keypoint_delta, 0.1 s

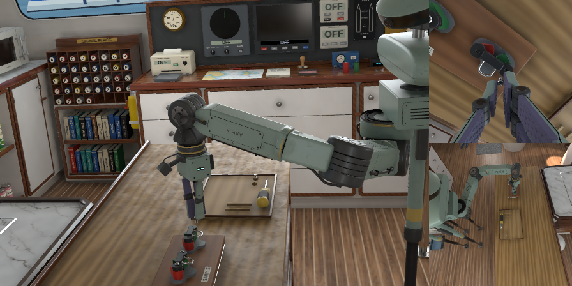R -81 576 1234, 1 100 1, -45 0 90, 8. Base. Camera 685, -2 31 95, 100 7 0

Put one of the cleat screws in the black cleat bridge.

R483500464497500501501500493 B500500500
